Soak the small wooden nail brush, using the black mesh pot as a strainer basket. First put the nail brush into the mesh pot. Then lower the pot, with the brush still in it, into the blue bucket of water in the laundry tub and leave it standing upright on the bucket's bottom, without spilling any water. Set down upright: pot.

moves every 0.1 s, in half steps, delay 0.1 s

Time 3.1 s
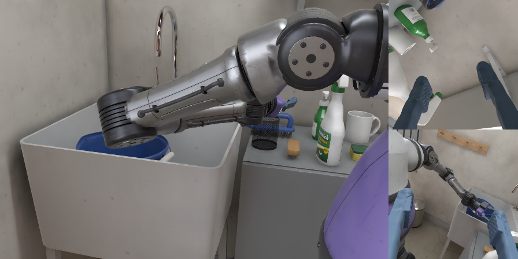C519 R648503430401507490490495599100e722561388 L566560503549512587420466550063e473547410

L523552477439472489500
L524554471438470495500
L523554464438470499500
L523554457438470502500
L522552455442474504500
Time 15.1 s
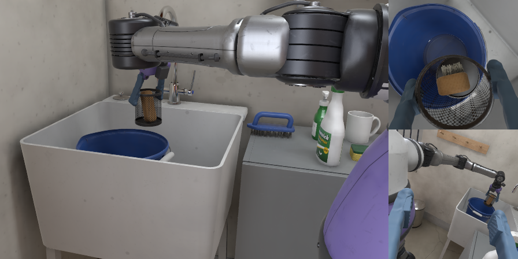C519 R648503430401507490490495599100e722561388 L461571519474594522565500576087e473518426

L413532491500486500500
L428528492500490500500
L459514494500494503500
hold
L503498500
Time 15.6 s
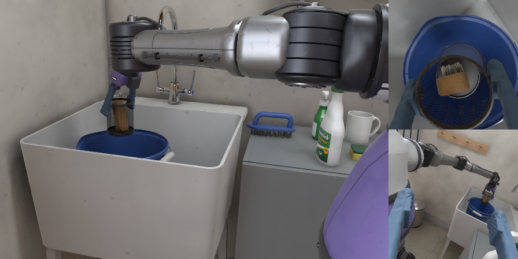C519 R648503430401507490490495599100e722561388 L446577517472594520558500581087e474520427

hold
hold
hold
R502504499 L500502500
R500516500e500514500 L500514500e499512498
R500530500e500530500 L500530500e499530498
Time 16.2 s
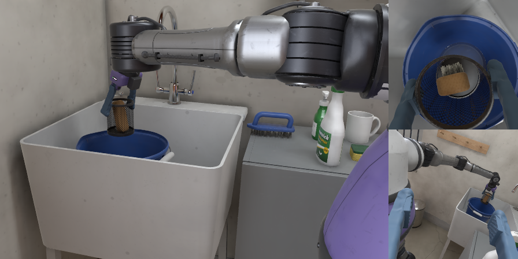C519 R648505430401507490490495599100e722562388 L446579517472594520558500581087e474521427

R500544500e499542498 L500542500e499540498
R500550500e499546496 L500548500e500542500
R500548500e500546497 L502546499502500499500e500544500
R500542500e500542500 L502542499e499544498
R500540500e500540500 L500540500e500542500
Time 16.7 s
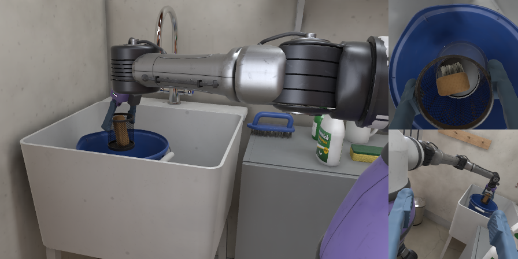C519 R648518430401507490490495599100e722575387 L446591517472594520558500581087e474532427

R502540499e500540500 L500538500e501538502
R502540499e500540500 L500538500e501538502
R506504501 L506498501e500500500
Le500504500
R503502500
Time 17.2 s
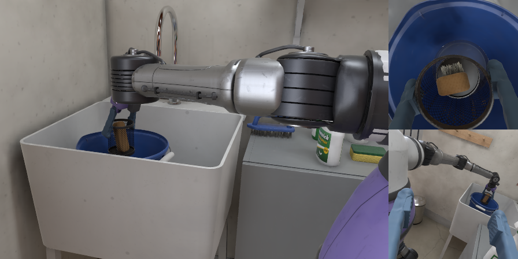C519 R648520430401507490490495599100e722577387 L446594517472594520558500581087e474535427

hold
hold
R495482506
R488460514
R482444520
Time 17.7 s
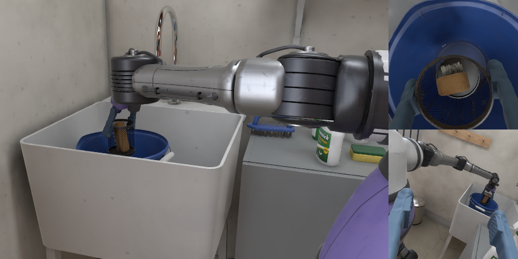C519 R647516432401507490490495599100e721574391 L446594517472594520558500581087e474535427

R478438521
R476434522
R479434522
R479436522
R479440519
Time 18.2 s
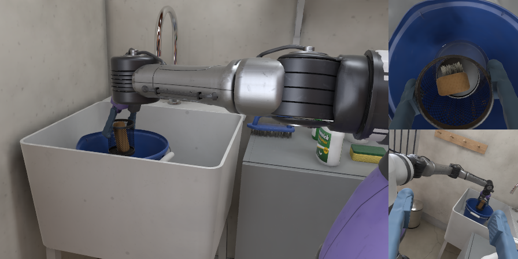C519 R641498438401507490489495599100e718561405 L446594517472594520558500581087e474535427

R483450517
R488464514
R495482506
R500494500
hold
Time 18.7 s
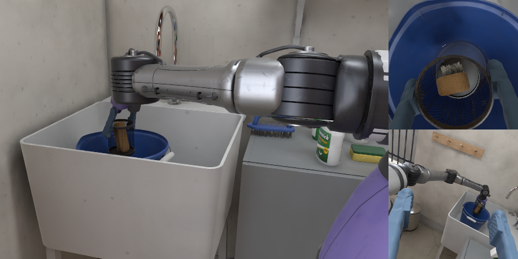C519 R638490441401507490489495599100e716554410 L446594517472594520558500581087e474535427

hold
L498530501
L500564503
L498586504
L495594503
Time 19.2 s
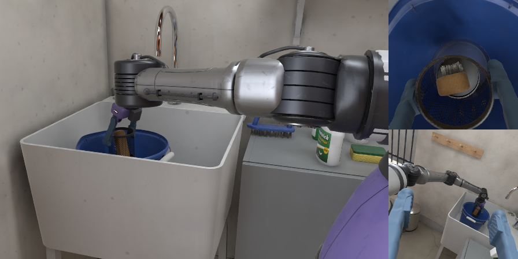C519 R638490441401507490490495599100e716554410 L446606517472594520558500581087e476539429

R500500500 L498598504
L498598504
L497594502
L497588502
L498568504
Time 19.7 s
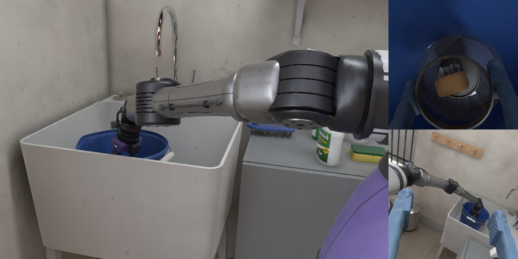C519 R638490441401507490490495599100e716554410 L445633518473594520558500581087e487553437

L500546503
L500522500
L502506499
hold
hold
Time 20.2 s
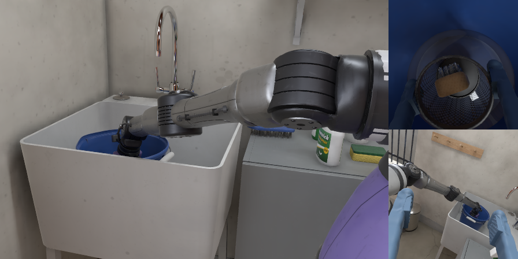C519 R638490441401507490490495599100e716554410 L445639518472594520558500581087e495557441

hold
hold
L500500500
R500502500 Le505502507
R500504500 L500502500e505502507
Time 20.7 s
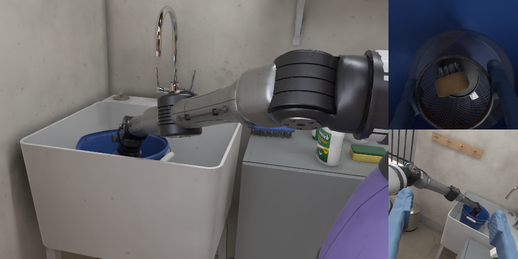C519 R638490441401507490490495599100e716554410 L445640518472594520558500581087e496558442

R500504500 L500502500e501504504
R500504500 L500502500e500506503
R500504500e498506501 L500504500e497504500
R502504499e500506503 L500504500e497506502
R502504499e500506503 L500504500e500506503
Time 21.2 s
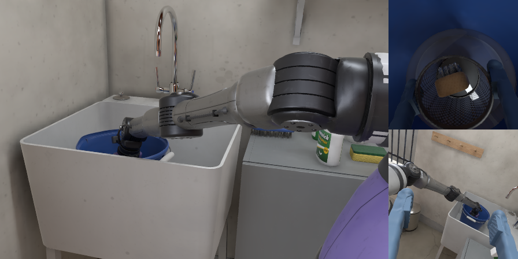C519 R638491441401507490490495599100e716555410 L445641518472594520558500581087e496559442

R500506500e500506500 L500506500e497506500
R500508500e501508502 L500506500e498508501
R500508500e501508502 L500506500e500508503
R500508500e500508500 L500506500e500508503
R500508500e500508500 L500508500e500510503
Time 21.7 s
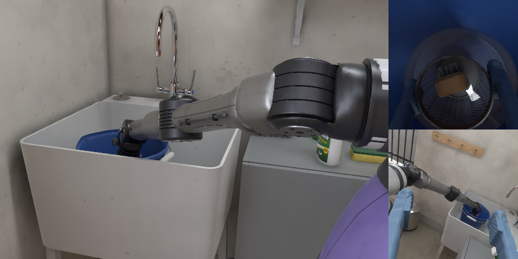C519 R638493441401507490490495599100e715557410 L445643518472594520558500581087e496561442

R500508500e500508500 L500508500e498510501
R500508500e500510500 L500508500e498510501
R500510500e501510502 L499508498e498510501
R500510500e500510500 L499510498e497508500
R502510499e500510500 L500510500e497510500
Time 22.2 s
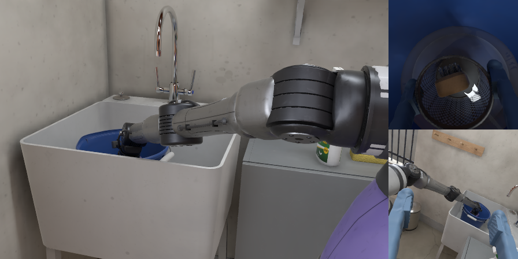C519 R638496441401507490490495599100e715560410 L445645518472594520558500581087e496563442

R502510499e501510502 L500508500e500512503
R500510500e500510500 L500510500e500510500
R500510500e500510500 L500510500e500510503
R500510500e500510500 L500510500e500510500
R500510500e500510500 L500510500e500510500
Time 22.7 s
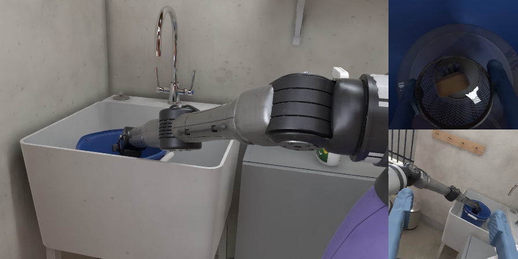C519 R638499441401507490490495599100e715563410 L445648518472594520558500581087e496566442

R500512500e500512500 L500510500e500512503
R500510500e500510500 L501508502e500512503
R500510500e500510500 L500508500e500510500
R500510500e500510500 L500510500e499510498
R500510500e500510500 L500510500e498510501
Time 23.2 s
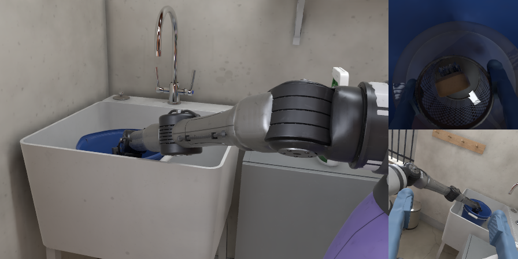C519 R638502441401507490490495599100e716566410 L445651518472594520558500581087e496569442

R500498500e500498500 L500500500e499498498
hold
hold
hold
hold
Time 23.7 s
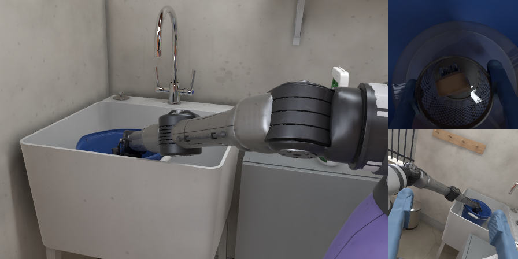C519 R638502441401507490490495599100e715566410 L445651518472594520558500581087e496569442

L500500500500500500513
hold
hold
hold
L500498500
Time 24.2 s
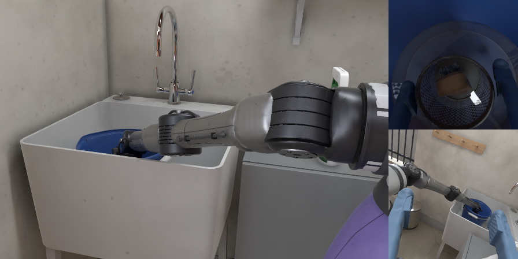C519 R638501441401507490490495599100e716566410 L445651518472594520558500581100e495569442

L500480500
L500458500
L500432500
L500412500
L500398500
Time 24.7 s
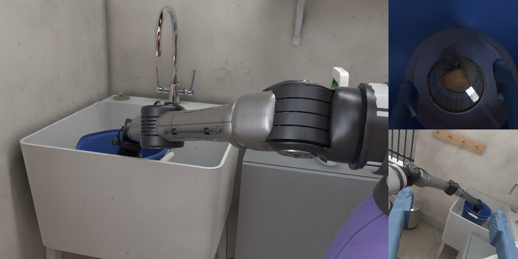C519 R638502441401507490490495599100e716566410 L445637518472594520558500581100e483560435

L500392500
L502392499
L503392498501500502500
L507394495503500505500
L510396493506500508500
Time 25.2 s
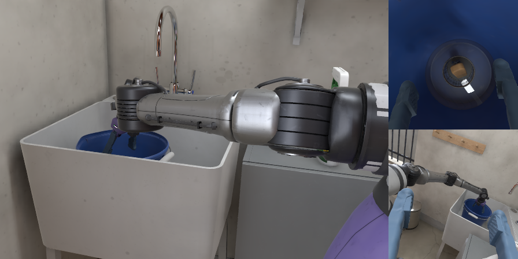C519 R638502441401507490490495599100e715566410 L446607518470593522558500581100e474548427

L511402492507500510500
L511410492507500510500
L510430493506500508500
L507448495505500507500
L503472498
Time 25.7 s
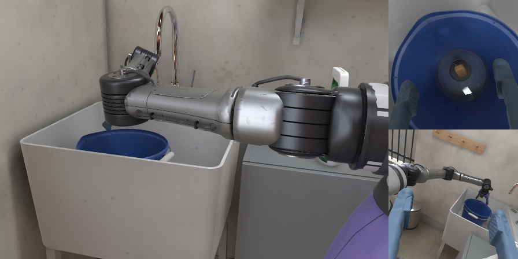C519 R638501441401507490490495599100e715566410 L448585516463589528558500581100e470542421

hold
hold
hold
hold
hold
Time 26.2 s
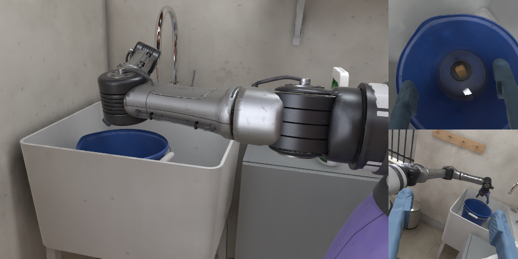C519 R638501441401507490490495599100e716566410 L449584516462588528558500581100e470542421

hold
hold
hold
hold
hold
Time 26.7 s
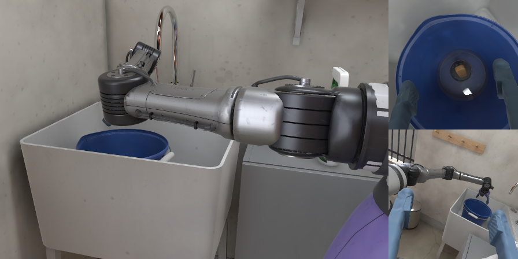C519 R638501441401507490490495599100e716566410 L449584516462588527559500581100e470542421

done
